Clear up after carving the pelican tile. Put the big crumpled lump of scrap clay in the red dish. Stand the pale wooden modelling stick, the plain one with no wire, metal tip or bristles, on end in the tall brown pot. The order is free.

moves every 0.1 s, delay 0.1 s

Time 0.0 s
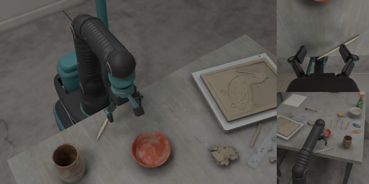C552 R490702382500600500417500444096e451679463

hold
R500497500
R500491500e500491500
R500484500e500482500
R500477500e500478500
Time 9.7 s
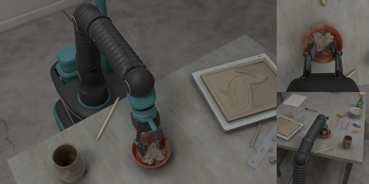C552 R511700349514594468409500459046e457660452

hold
hold
hold
hold
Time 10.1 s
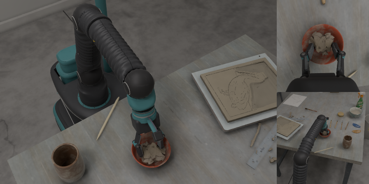C552 R511702349515594468409500459063e457660452

R500499500
R500493500
R500486501
R499476502501501500500
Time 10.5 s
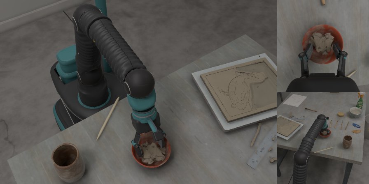C552 R511700349514594469409500459064e457660452

R497471504502503500464
R490477514503507501500
R483488525505512501500
R479494533507516500500
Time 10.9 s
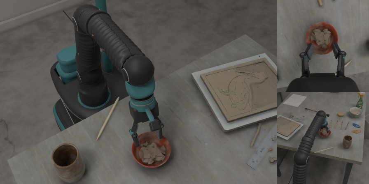C552 R508690354511595471406501466053e457660452

R476498536508517500500
R475498539509518500500
R475498540509518501500
R474499539509518501500
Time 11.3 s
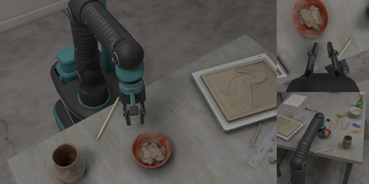C552 R498689370505598480400504492028e452657462

R474500539509518501500
R475500539509518500500
R476500538509517500500
R478502533509516501500
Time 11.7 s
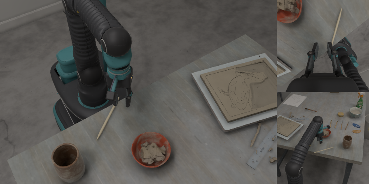C552 R487689386501600491402503519028e445656474

R482504527507513501500
R489506517505508500500
R495507508503504500500
R499506502
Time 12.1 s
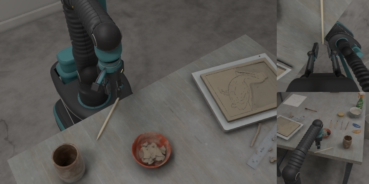C552 R480691396500600500406501534028e442656482

hold
hold
R500504499
R500510498
R501519498
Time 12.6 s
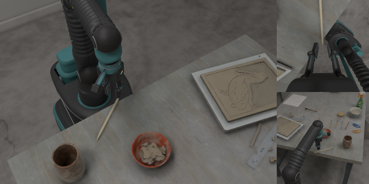C552 R480692396500600500406500535028e441656482

R501526498
R500528499
R500524500
R500515500
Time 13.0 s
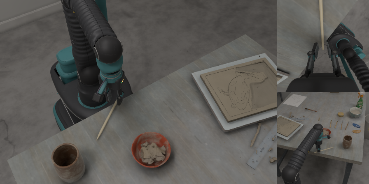C552 R480702396500600501406500535028e441656483

R500508500
R500504500
hold
hold
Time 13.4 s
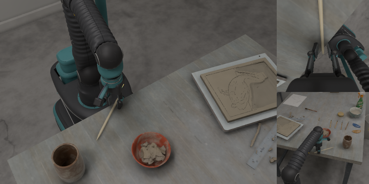C552 R481707396500600500406500535028e441656483

R500499500500500500472
hold
hold
hold
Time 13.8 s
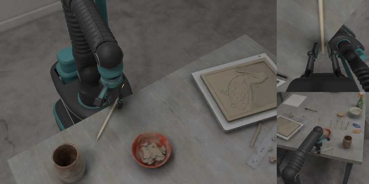C552 R481707396500600500406500535027e441656483

hold
hold
R500499500
R500494500
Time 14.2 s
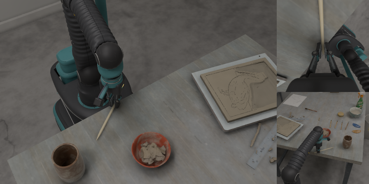C552 R481707396500600500406500535008e441656483

R500487499500501499500
R500479495502504495500
R500472490505508491500
R500471487506510488500
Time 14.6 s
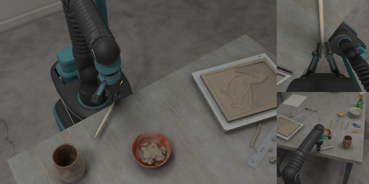C552 R481700394505600502408504539008e441656482

R500473486506511486500
R500475485507512485500
R500475484507512486500
R500475484507512486500
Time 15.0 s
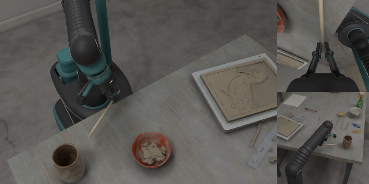C552 R481688388526596509418517555008e444656475

R501475484507512486500
R500474483506511485500
R500473483506511485500
R499473483507512485500
